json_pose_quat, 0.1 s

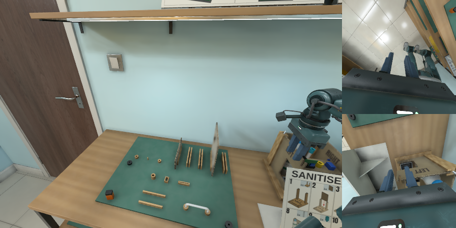R 288 -596 237, 1 1 -100, 83 -55 0, 31. L 308 350 376, 0 1 -100, 0 -100 -1, 31. Base. Head -24 30. Camera 112 -37 621, 79 -35 -50, -41 -91 0
{"right": {"position": [0.288, -0.596, 0.237], "rotation": [0.002, -0.881, -0.474, -0.004], "gripper": 0.031}, "left": {"position": [0.308, 0.350, 0.376], "rotation": [0.003, -1.000, 0.000, 0.000], "gripper": 0.031}, "base": [0.000, 0.000, 0.000], "head": [-0.419, 0.524]}

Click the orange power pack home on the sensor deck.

{"right": {"position": [0.308, -0.546, 0.226], "rotation": [0.007, -0.874, -0.485, -0.012]}, "head": [-0.417, 0.527]}
